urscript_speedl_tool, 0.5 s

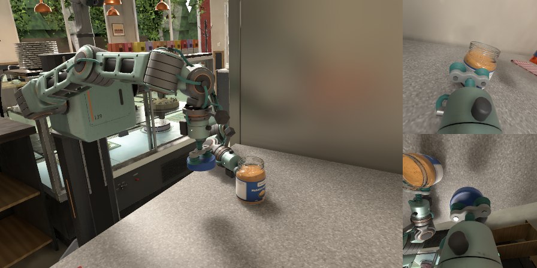R -15 281 633, 1 100 -2, -59 -1 -81, 0. L 117 359 712, 48 0 -88, -88 0 -48, 0. Camera 419, -1 32 95, 100 5 0

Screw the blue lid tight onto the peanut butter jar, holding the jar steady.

speedl(in_tool([0.037, -0.122, -0.006, 0.00, -0.04, -0.36]), a=5) # right
rq_move(255) # right
speedl(in_tool([0.002, 0.053, -0.070, -0.17, -0.01, 0.00]), a=5) # left
rq_move(255) # left
